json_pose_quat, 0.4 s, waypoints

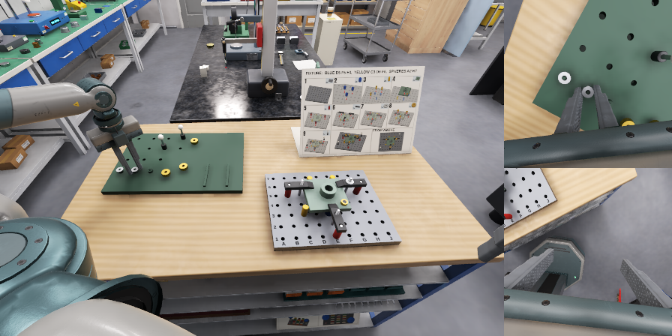R 453 -260 224, 0 0 -100, 0 -100 0, 128. L 385 655 36, 0 0 -100, 96 -29 0, 22. Base. Head 31 45. Camera 124 43 574, 61 36 -71, 51 -86 0
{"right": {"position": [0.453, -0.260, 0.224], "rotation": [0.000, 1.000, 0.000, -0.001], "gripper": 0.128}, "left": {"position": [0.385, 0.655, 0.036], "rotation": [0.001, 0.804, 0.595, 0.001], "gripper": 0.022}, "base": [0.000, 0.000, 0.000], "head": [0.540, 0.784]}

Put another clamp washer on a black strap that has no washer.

{"left": {"position": [0.385, 0.653, 0.054], "rotation": [0.001, 0.807, 0.591, -0.001], "gripper": 0.000}}
